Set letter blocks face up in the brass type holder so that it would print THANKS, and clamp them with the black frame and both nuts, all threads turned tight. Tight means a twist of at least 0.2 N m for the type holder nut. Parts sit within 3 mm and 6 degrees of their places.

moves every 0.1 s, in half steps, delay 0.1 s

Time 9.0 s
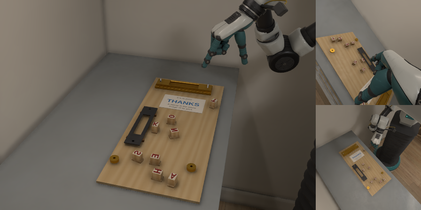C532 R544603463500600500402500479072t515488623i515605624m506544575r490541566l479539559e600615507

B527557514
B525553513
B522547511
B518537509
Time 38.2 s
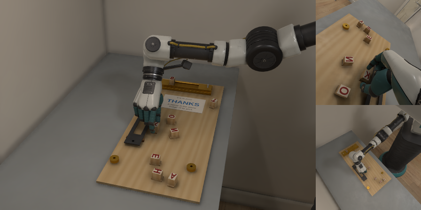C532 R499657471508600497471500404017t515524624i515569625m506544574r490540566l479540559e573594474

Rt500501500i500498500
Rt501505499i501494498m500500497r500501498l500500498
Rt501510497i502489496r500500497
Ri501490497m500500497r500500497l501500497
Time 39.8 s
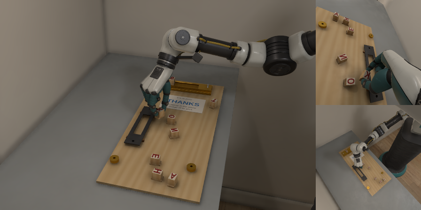C532 R503649485506600494422501437010t515529624i516563625m507545563r490541556l478541551e599608497

R522486558500578500500r500502499
R522488560500580502500
R522488558500580502500
R522490558500580500500
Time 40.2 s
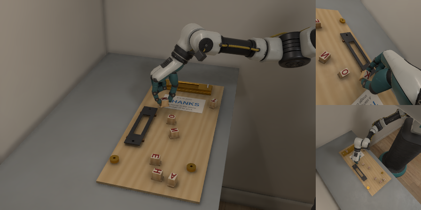C532 R507647497501600492401500487010t515529624i516563625m507545563r490543556l478542551e612607508

R520490558498580500500
R520492560500580500500
R520492560500578500500
R522494560500580498500
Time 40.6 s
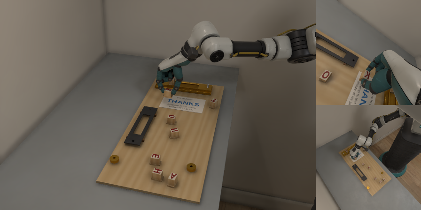C532 R511646510496600492409500541010t515529624i516563625m507545563r490543556l478542551e616607510

R522494560500580498500
R522494560502582498500
R520496560502580498500
R520498558500582498500
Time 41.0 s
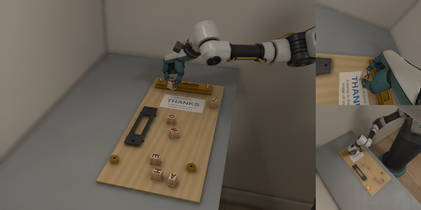C532 R515645522492600495444500583010t515529624i516563625m507545563r490543556l478542551e612610505

R522498558500580498500
R522498558500580498500
R520500554500574498500
R518502544500564498500
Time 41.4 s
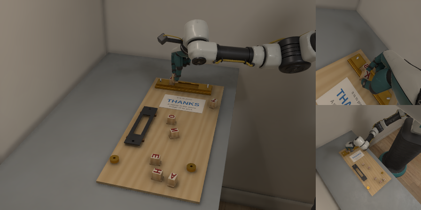C532 R518645535491600499495500600010t515529624i516563625m507545563r490543556l478542551e603610499

R514504532500548498500
R510504520500532500500
R506500506500516500500
hold
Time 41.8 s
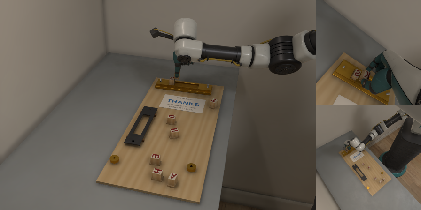C532 R520646541491600502525501597010t515529624i516563625m507545563r490543556l478542551e597608495

hold
hold
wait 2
R500498500
hold
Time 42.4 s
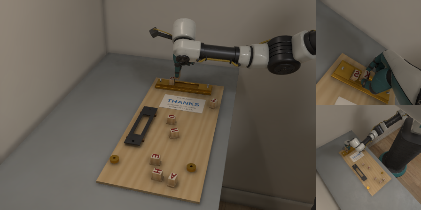C532 R520646541492600502526500597010t515529624i516563625m507545563r490543556l478542551e596608495

hold
hold
R502506498
R504516498500498500500
R504524498
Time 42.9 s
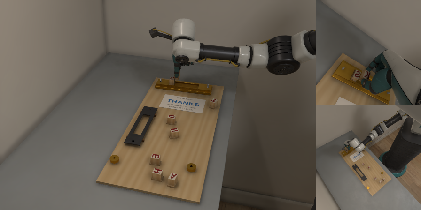C532 R520647541492600502525500597010t515529624i516563625m507545563r490543556l478542551e596609494

R502524500
R500520500
R498512498
R500508498
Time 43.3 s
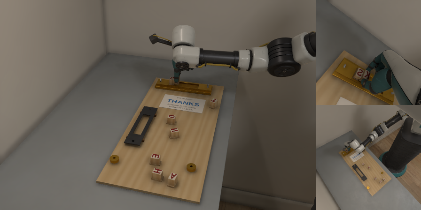C532 R520653541492600502525501597010t515529624i516563625m507545563r490543556l478542551e596609493

R500506500
hold
hold
R502498498
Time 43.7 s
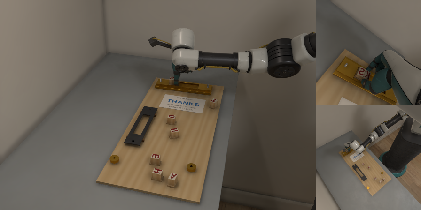C532 R519654541492600502525500597010t515529624i515564625m507545563r490543556l478542551e595610492

hold
hold
hold
Rt501506499i501495499
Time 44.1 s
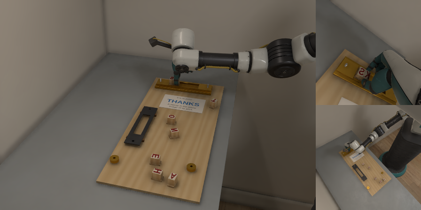C532 R519654541492600502525500597010t515530624i515564625m507545563r490543556l478542551e596610492

Rt500499500i500499500
Rt500498500i500502500
Rt500496500i500504500
R502496498t500492500i500508500m500500502r500499502l500499501
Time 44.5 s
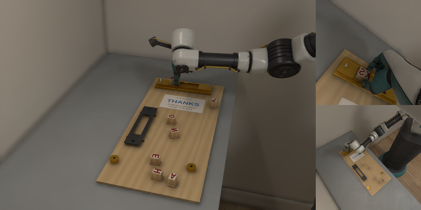C532 R519654541492600502525500597013t515528624i515565625m507545563r490543556l478542551e596610492

Ri500508500m500499507r500496503l500500503
Rm500498507r500499505l500499504
Rm500499507r500499504
Rm500500505r500501505l501498505
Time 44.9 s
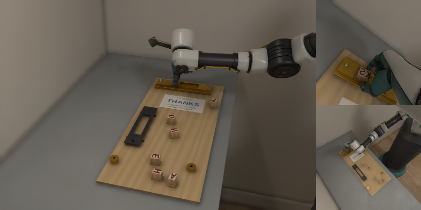C532 R519654541492600502525500597023t514520624i515574625m507543570r490541560l478541555e596610492

Rl501498503
R502490498m500500502r500501503l501499503
R502482498t501499500r500500502
R502468492502494500500l500500501
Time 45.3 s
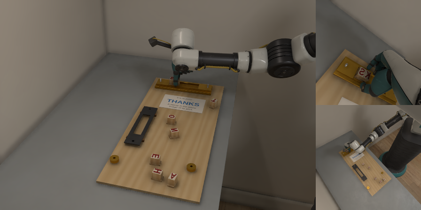C532 R519653541492600502525500597024t515520624i515574625m507543574r490541565l479539559e596609493

R502454480502486502500r500499501
R500448458500468506500r500499501
R498452432500448510500
R499462412500432512500
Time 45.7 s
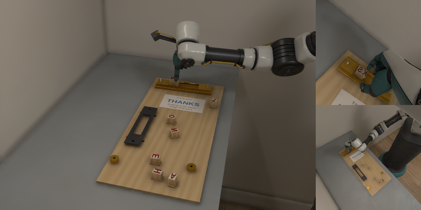C532 R519644534488599501505500600024t515519624i515574625m507543574r490540566l479539559e603611498

R497474400498424512500
R495484396496420514500
R495492396492418514500
R493496396490418512500
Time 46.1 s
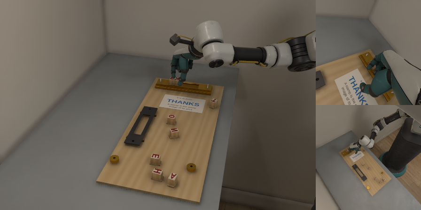C532 R517641514481598491453499588025t515519624i515574625m507543574r490540566l479539559e618610508

R491500396488418510500
R491504394488418510500
R491508396486420510500
R489510396486420508500
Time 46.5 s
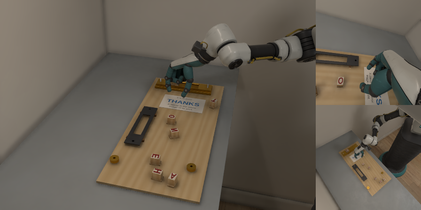C532 R516642493485595474413500550025t515519624i515574625m507543574r490540566l479539559e623607513

R487514398486420506500
R485518400484420504500
R485522406484426502500
R487522416486436502500
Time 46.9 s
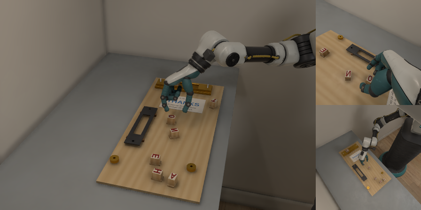C532 R514646473502592461400501498024t515519624i515574625m507543574r490540566l479539559e617612506

R490522438490454500500
R494518462494472500500
R498510482
hold
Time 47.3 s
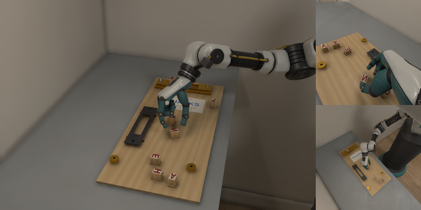C532 R513651464511590458403500475024t515519624i515574625m507543574r490540566l479539559e611616498

hold
R502512502
R502528502
R502532500
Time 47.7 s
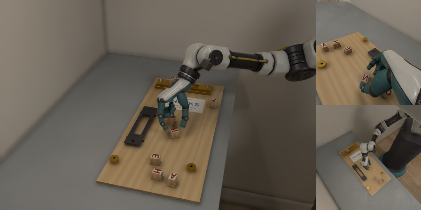C532 R513653464511590458403500475024t515519624i515574625m507543574r490540566l479539559e611616497

R502520498
R502508498
hold
hold
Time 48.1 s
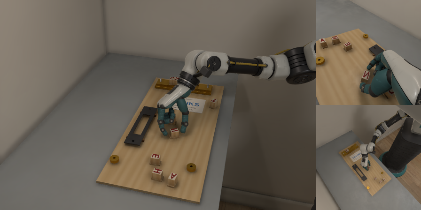C532 R513657464511590458403500475024t515519624i515574625m507543574r490540566l479539559e611617496

hold
Rt500511500i500490500
hold
Rt500510500i500490500
Rt500502500i500498500
Rt500505498i501494498m500500498r500500498l500500498
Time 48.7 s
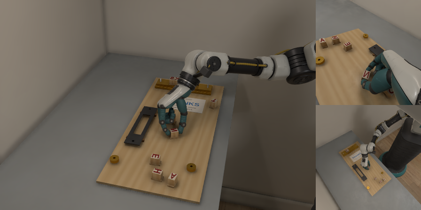C532 R513657464511590458403500475011t515529624i515565625m507543574r490540566l479539559e611617496

R502494500t501510497i502490497m500500497r500500497l501500497
R502484504502504500500m500500497r500500497
R504472514502512500500t501511497i501490497m500500497r500500497l501501497
R510462542502532500500m500500497r500500497
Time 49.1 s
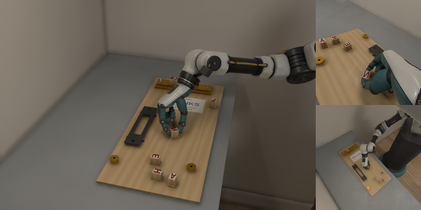C532 R513655465510590458403500477009t515529624i516564625m507543571r490540563l479539556e612617498

R518458568500550500500m500500497r500500497l500500498
R521460582500564500500m500500497r500500497l500500498
R521468586500570500500
R519476584500570500500m500500497r500501497l500501498
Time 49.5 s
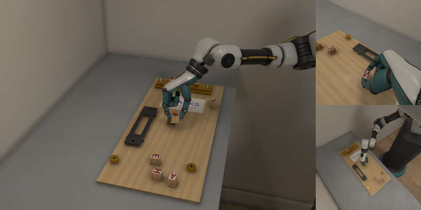C532 R515648479495591458401501513009t515530624i515564625m507543567r490540559l479540554e623607513

R519480586500572502500
R519482588500576502500
R519486594500580500500m500501498r499501499l500501499
R519488600498584500500
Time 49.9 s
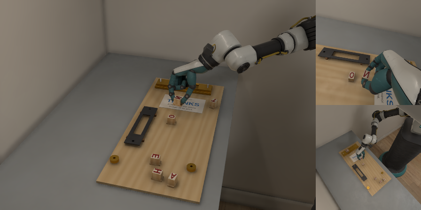C532 R518644497475590466419500559009t515530624i515564625m507543564r491541557l479541552e629596523

R519490602500586500500
R519492604500588500500m500501499r500502499
R519496602500588498500
R517500600500586498500
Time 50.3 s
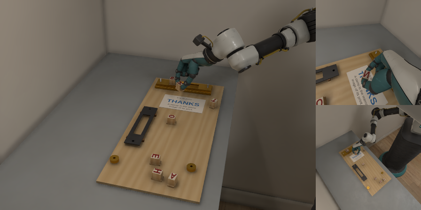C532 R521643518459590485465500594010t515530624i515564625m507545563r490542556l478541551e628597522

R515506592500580498500
R513510580500570498500
R512516554500550498500
R508516532500532498500
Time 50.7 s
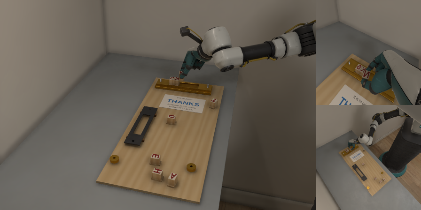C532 R524644537457590506515500599010t515530623i515564625m507545562r490543556l478541551e621606513

R506510512500516500500
hold
R502498498502502500500
hold
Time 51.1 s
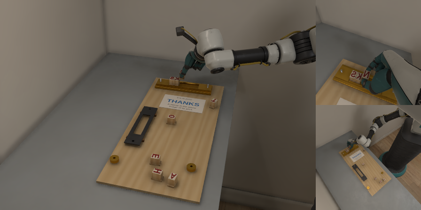C532 R525646540458590511525500597010t515530623i515564625m507545562r490543556l478541551e620609511

hold
R502506498
R502514496500502500500
R502524496
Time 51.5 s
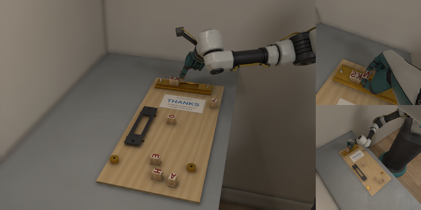C532 R525647540458590511526500597010t515530623i515564625m507545562r490543556l478541551e620610509

R498526496
R498522498
R498512498
R498508500
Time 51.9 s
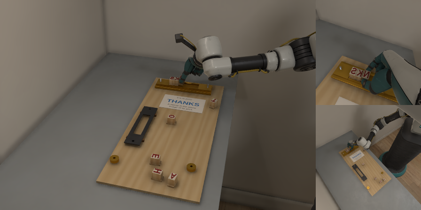C532 R524653540459590511526500596010t515530623i515564625m507545562r490543556l478541551e619613506

R500506500500500500500
R502504498
hold
R500500498
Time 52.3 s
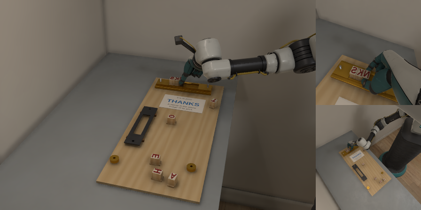C532 R524654540459590511526500596010t515530623i515564625m507545562r490543556l478541551e619613505

hold
hold
hold
Rt500507498i501492498
Rt500502500i500497500
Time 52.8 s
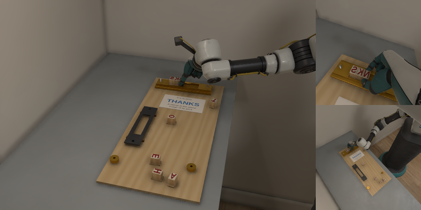C532 R524654540459590511526500596010t515530623i515564625m507545562r490543556l478541551e619614505

Rt500499500i500501500
Rt500497500i500503500
Rt500495500i500505500
Rt500492500i500508500m500499505r500498504l500499501
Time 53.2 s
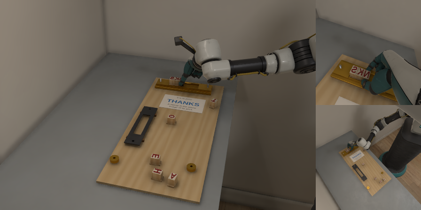C532 R524654540459590511526500596015t515527624i515568625m507545562r490543556l478541551e619614505

Rm500498507r500499503l501498505
Rm499499508r500498507l500499504
Rt500497501m499500506r500500504l500499503
Rm500500505r500500504l500500502
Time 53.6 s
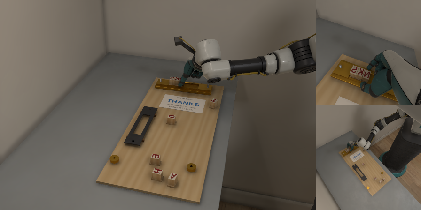C532 R524654540459590511526500596024t515520624i515574625m506544571r490541562l478540555e619614505

R502494498m500500502r500500502
R502488498m500500502r500500502l501500502
R502478498
R500460488500492500500r500500502l500500502
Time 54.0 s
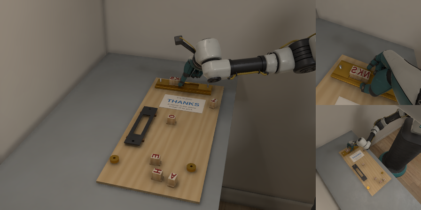C532 R524653540459590511526500596025t515519625i515574625m506543574r490541565l479539558e619613506

R498446474500482500500r500499501
R494442446500462500500r500499501
R493450420500444500500l501500501
R491460400500430500500
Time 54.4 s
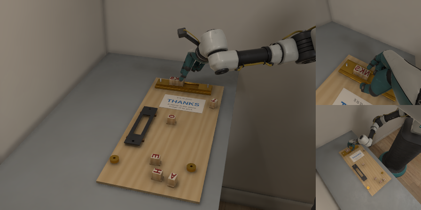C532 R523644533457590504509500600025t515519625i515575625m506543574r490540566l478540559e622608512

R489472392500426500500
R487482390498424500500
R485488388498422500500
R485492390498424500500
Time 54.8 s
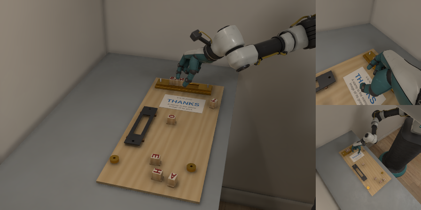C532 R521639511460590483460499592025t515519625i515575625m506543574r490540566l479539560e628599521

R483494388498422500500
R483496390498422500500
R481500390498424502500
R481502390498424502500
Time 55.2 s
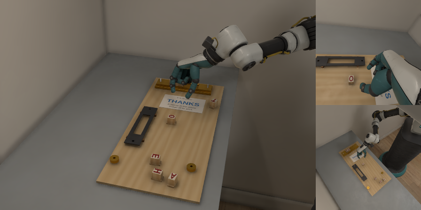C532 R518639486477590463415500553025t515519625i515575625m506543574r490540566l479539560e627602518

R479504388498424502500
R479504388500424500500
R481506386500424500500
R481508384498424500500
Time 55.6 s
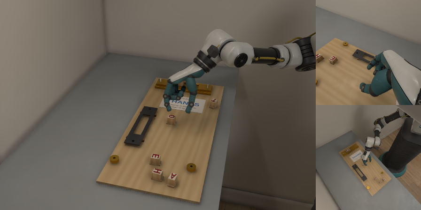C532 R516640467496590457401501510025t515519625i515575625m506543574r490540566l479539560e621612507

R481508386498424502500
R483510386498424502500
R483512384500424502500
R483514386500426500500
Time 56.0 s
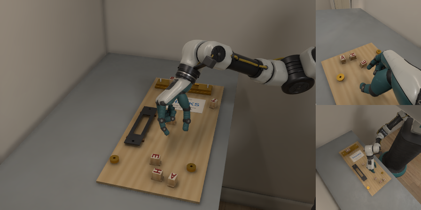C532 R512643442521590461412500453025t515519625i515575625m506543574r490540566l479539560e600620480

R485514384500426500500
R487518392500430502500
R489520404500438502500
R495520428500454502500
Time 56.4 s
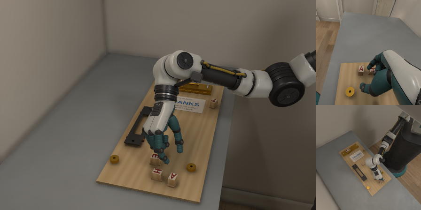C532 R509648420537589475444500417025t515519625i515575625m506543574r490540566l479539560e583612456

R498518454500470502500
R502512478502484502500
hold
hold
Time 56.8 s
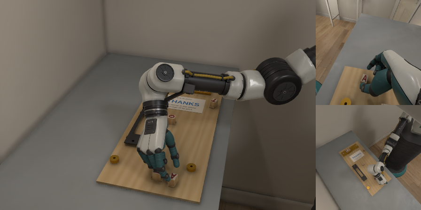C532 R509651414540590481456500410025t515519625i515575625m506543574r490540566l479539560e577606449

hold
hold
R502514500500498500500
R502528500500496500500
R504530500
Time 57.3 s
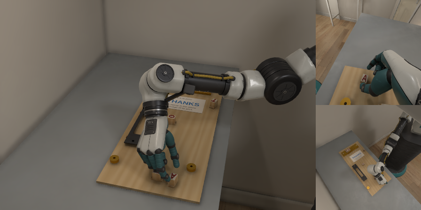C532 R509652414540590481457500410025t515519625i515575625m506543574r490540566l479539560e577605449

R502520500500498500500
hold
R502500498
hold
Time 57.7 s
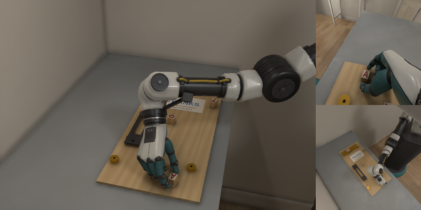C532 R509657415540590482458500409025t515519625i515575625m506543574r490540566l479539560e576603448

R504496498
hold
hold
Rt500513500i500489501
hold
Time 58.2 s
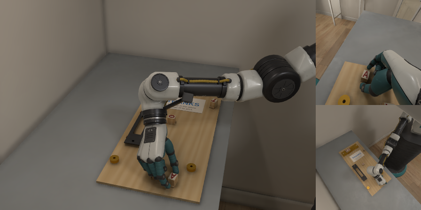C532 R509657415540590482458500409025t515519625i515574625m506543574r490540566l479539560e576603448

Rt500505500i500492500
Rt501506498i501494498m500500499r500500499l500500499
Rt501511497i501490497m500500497r500500497l500500498
Rt502516496i502488497l500500497
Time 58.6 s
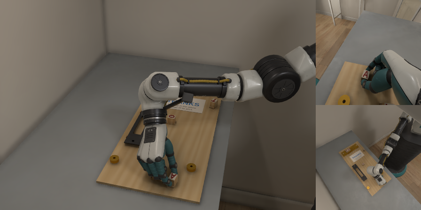C532 R509657415540590482458500409010t515529624i515565625m506544574r490540566l479539559e576603448

Rt501514497m500500497r500500497
Ri502488496m500500497r500500497l501500498
Rt501512497m500500497r500500497l501501498
Ri501487496m500500497r500500497l500501498
